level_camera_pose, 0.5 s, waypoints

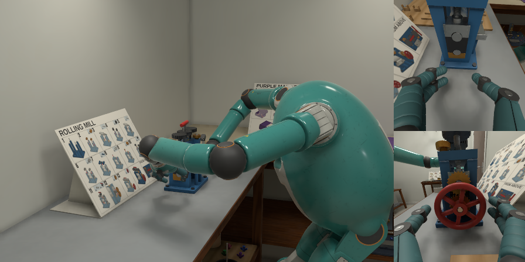R -11 506 1742, -32 -2 -95, -95 1 32, 108, tips 0 -63 145, 12 62 147, -12 62 147. L -81 497 1515, 24 64 73, 95 1 -32, 45, tips 0 32 145, 12 -31 147, -12 -29 147. Base. Camera 1369, 0 22 98, 100 1 0
R497627686468498405405501532108t500500500i500500500m500500500 L480624629524564573595501468045t500500500i500500500m500500500 B500500500

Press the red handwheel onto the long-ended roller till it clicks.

R502622701468513406405501532106t500501501i500499500m500498500 L475606614525565572594500467046t500499500i500501500m500499500
